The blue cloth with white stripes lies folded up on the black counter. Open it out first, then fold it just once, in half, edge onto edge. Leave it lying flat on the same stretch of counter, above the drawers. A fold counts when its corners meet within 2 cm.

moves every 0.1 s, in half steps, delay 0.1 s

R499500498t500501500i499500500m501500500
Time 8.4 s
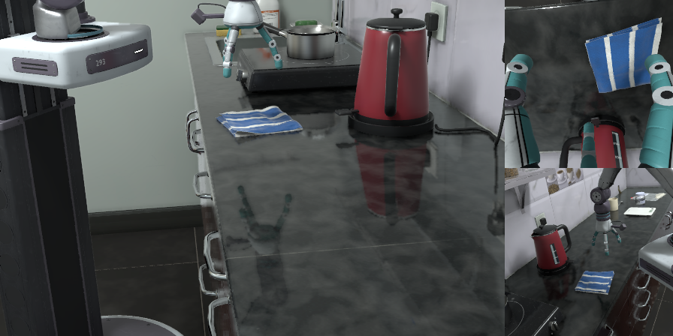C521 R494569570499600500546501589119t500431623i559534623m441534623e458467567

R503510508500498500500t500512500i490494500m510494500
R507526522500492500500
R512546537502488499500t500510499i491495499m509495499
R517562549501484497500t500507499i492495499m508495499
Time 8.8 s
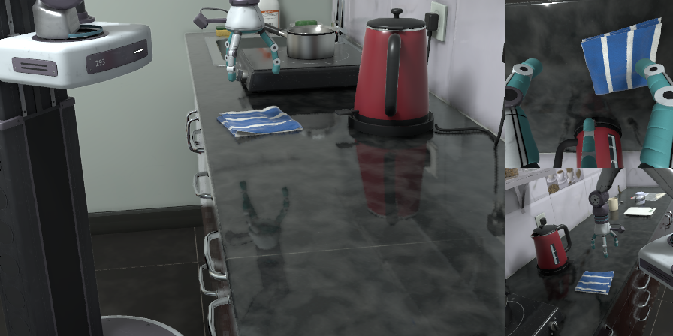C521 R495572573499600500543501590102t500442623i550529624m450529624e460469569

R520570554501482497500t500506500i496498500m504498500
R519570557502480499500i499500500m501500500
R517560549502484499500t500501501i490494500m510494500
R511544536501488497500t500499500i498499500m502499500
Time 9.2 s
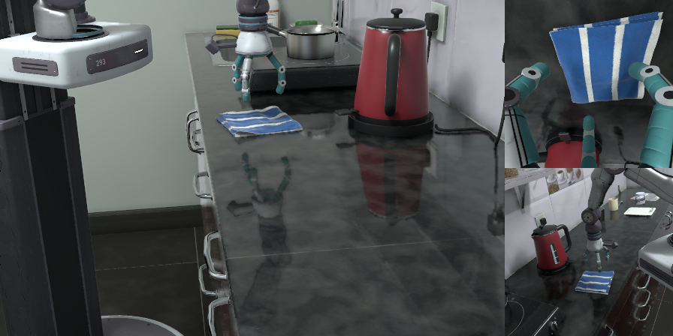C521 R500587584499600500531501595091t500449623i545526623m455526623e469479576

R506526520502492499500t500499500i498499500m502499500
Rt500502500i503502500m497502500
Rt500502500
hold
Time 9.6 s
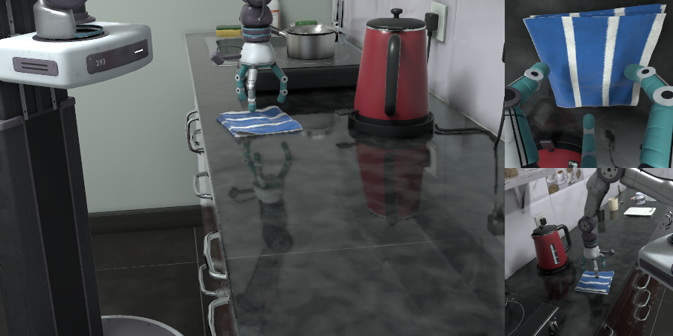C521 R501592588500600500527500596086t500449624i543525623m457525623e472485580

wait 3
R496498498
R496498498500500500500
hold
hold
R497510499
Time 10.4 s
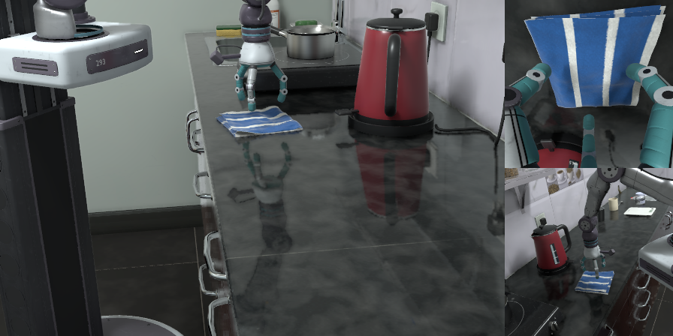C521 R501592588500600500527500596087t500450623i543525623m457525623e472485580

R497522499
R497528502
R497528502
R497528502
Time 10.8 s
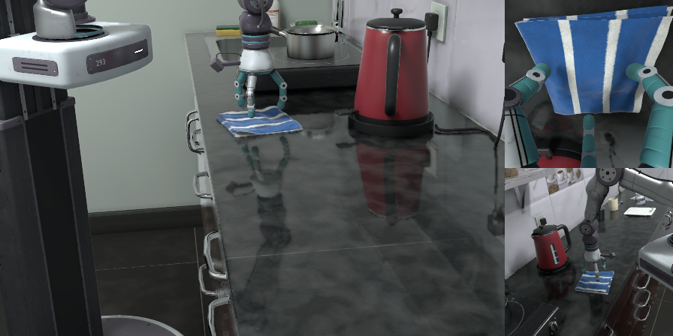C521 R501596588500600500527500596087t500450623i543525623m457525623e474487581

R496526500
R497526502
R497524502
R496514500
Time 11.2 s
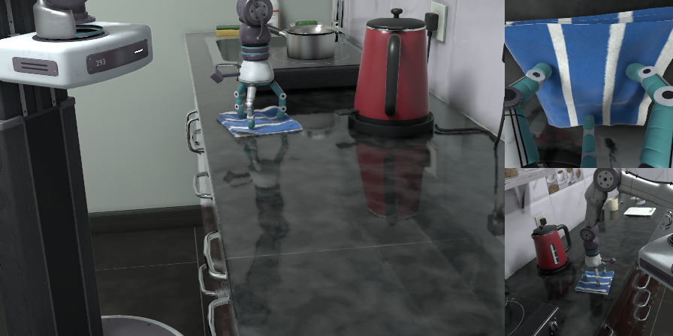C521 R500602589500600500527500596087t500450623i543525623m457525623e476492582

hold
R497504499
hold
R498502494
R501502471500504500500
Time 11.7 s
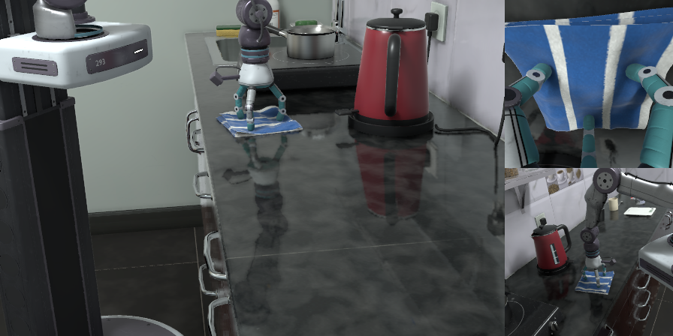C521 R500603589500600500527500596087t500450623i543525623m456525623e476493582

R502504444500508500500
R504504420500512500500t500500499
R505504407500514500500
R506504401500514500500
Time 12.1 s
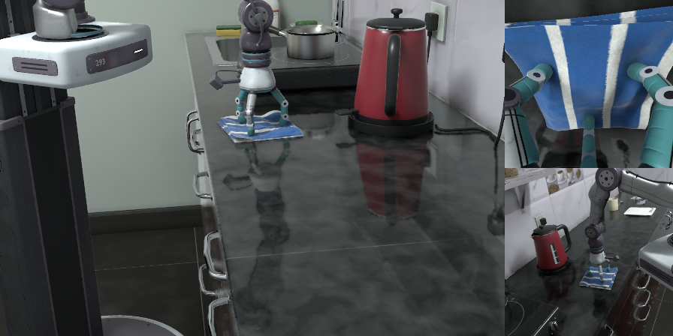C521 R501603577500600500533500594087t500451623i544526623m457525623e478493576

R505504400500514500500t500499500
R506504401500514500500
R506504401500514500500i498499501
R506504401500514500500
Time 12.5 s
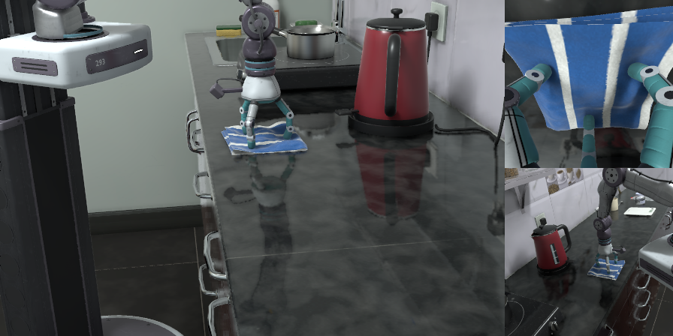C521 R502603558500600500542500591088t500450623i545526623m457525623e479493561

R505504402500514500500
R504504417499512498500i497498501
R503504434499508498500t500500501
R501504461
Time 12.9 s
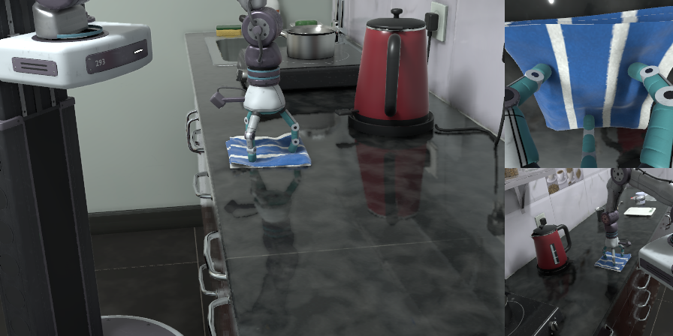C521 R503603540500600500550500587088t500450623i545526623m457525623e478495548

R499504484500502500500
Ri496498501
R498504497
R498500497t500505500i493496500m505497500
R496482493501498497500t500511500i489494500m510494500
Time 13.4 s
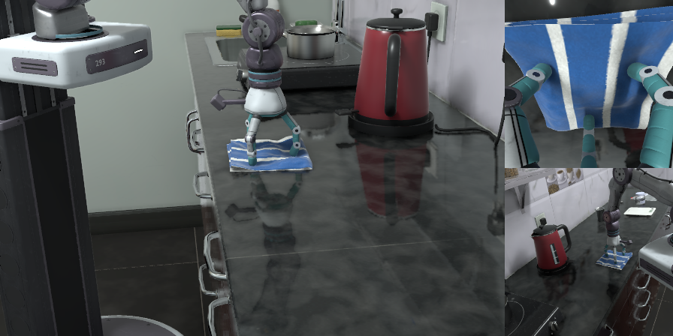C521 R504603537499600500551500586087t500450624i544525623m457525623e477495545

R494464490500494496500i490494500m510494500
R486466478496486490500t500508500i490494500m510494500
R478480469494478487500i490494500m510494500
R474490462493474485500t500506500i496497500m504498500
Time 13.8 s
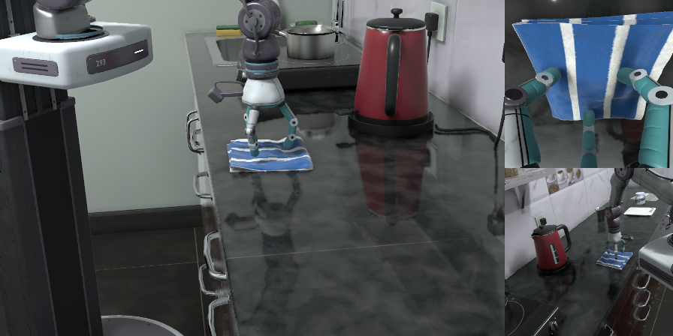C521 R503598535503600499546500589064t500460624i534519623m467519623e474490544

R475494461490472485500i495497500m504497500
R475494461489472486500t500506500
R474494459487472487500t500505499i495497499m505497499
R474494459485472488500t500514496i484491494m517490494
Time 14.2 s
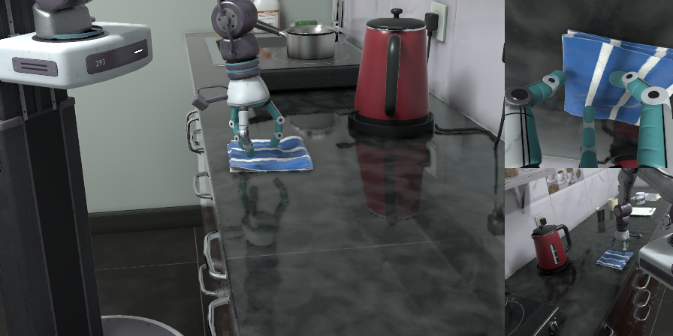C521 R498596527515599493526503597049t500467624i527515623m473516623e469486538

R474496459484472489500t500502500i501500500m501500500
R474496459484474489500i504502501
R474496459482474490500
R474502459481474493500
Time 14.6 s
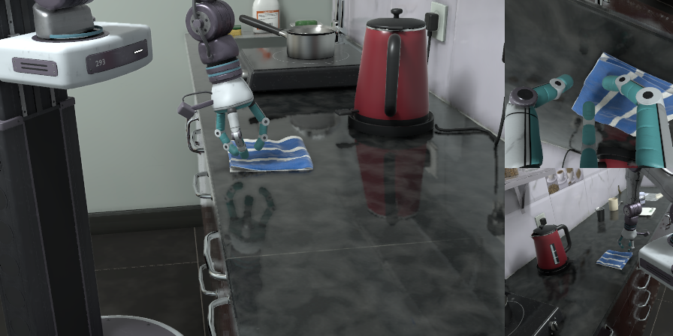C521 R493595519525596486507513599042t500472623i524514623m477513623e466485533

R475510464480476494500t500499500
R482524476486484497500
R491530486
R497522495
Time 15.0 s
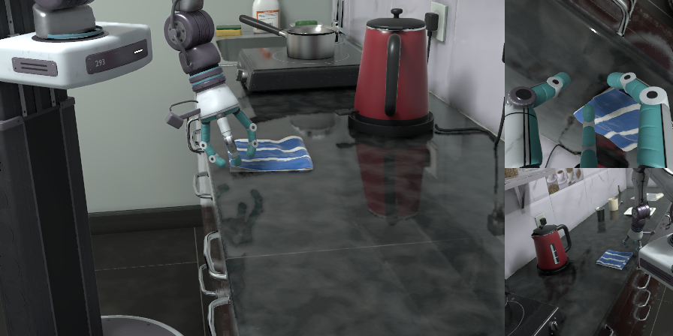C521 R490598513531593480493524597046t500470623i526515623m475515623e466489529

hold
R497500499499500498500
hold
hold
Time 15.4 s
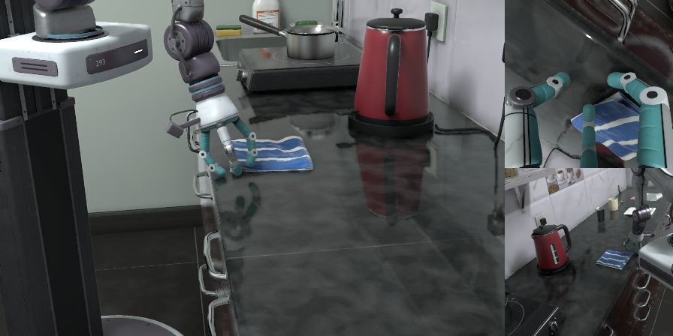C521 R490600513531593479493524597046t500470623i526515623m475515623e466490528

R503498505502500499500
R507498512
R511498517502500499500
R511496517502500499500
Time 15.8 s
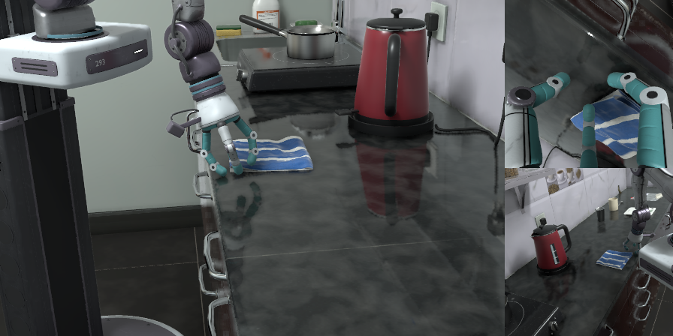C521 R491600514531593480493524597046t500470623i526515623m475515623e467490529

R512492516502500499500
R511488514502500499500
R511488517502500499500
R510492520502498499500
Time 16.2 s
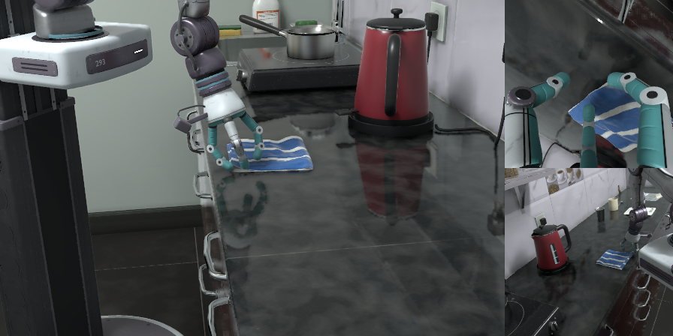C521 R493599517532593481493522597046t500470623i526515623m475515623e468489532

R509498522500492500500
R508502523498486501500
R509504525497482502500
R506504525497482502500
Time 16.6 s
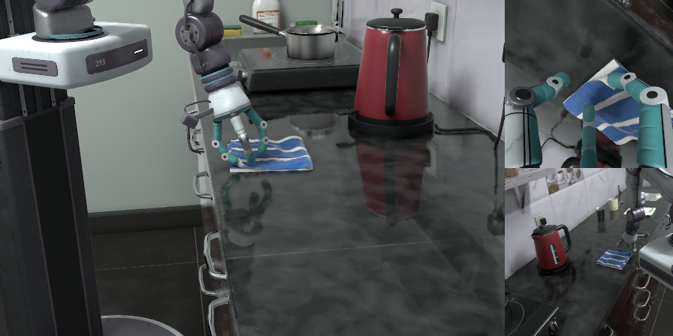C521 R495598522533593483488522597046t500470623i526515623m475515623e469488535

R502502515
hold
hold
hold
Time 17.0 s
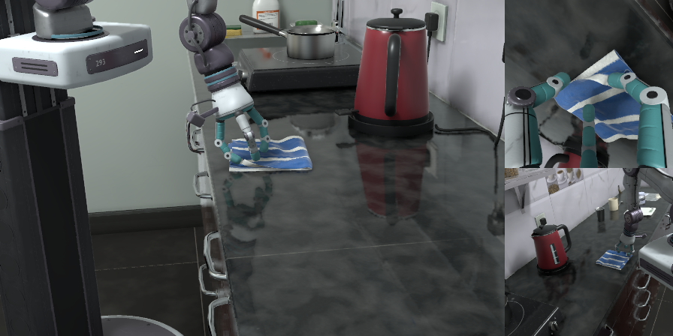C521 R497599525533593484480524595046t500470623i526515623m475515623e470489537

R501504497506500513500
R504506495512500526500
R503506493516500533500
R503508493516500533500t500505500i496498500m504498500
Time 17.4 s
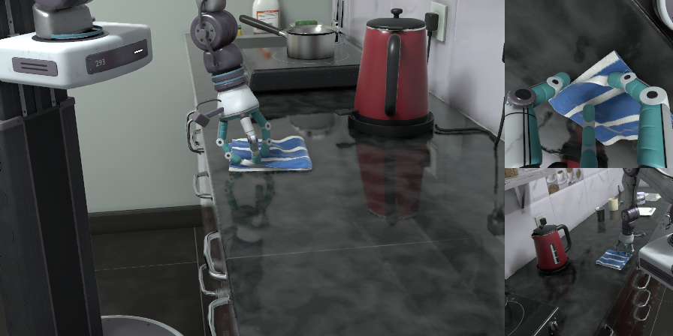C521 R497600525522597489477516596046t500470623i526515623m475515623e471489537

R505508492516500533500
R504508491515500531500t500505500i496498500m504498500
R498504494510500520500t500505500i496498500m504498500
Rt500505500i496498500m504498500
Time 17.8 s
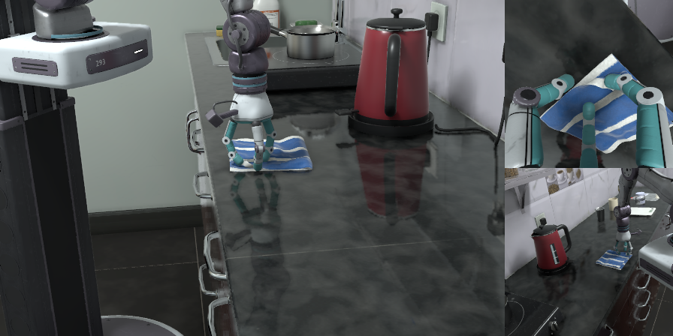C521 R498602523500600500476500597037t500475623i522513623m478512623e472493536

R497498499501500502500t500501500i498499500m501499500
Rt500506497i493496497m508496497
Rt500501500i498499500m501499500
Rt500506498i494496498m506496498
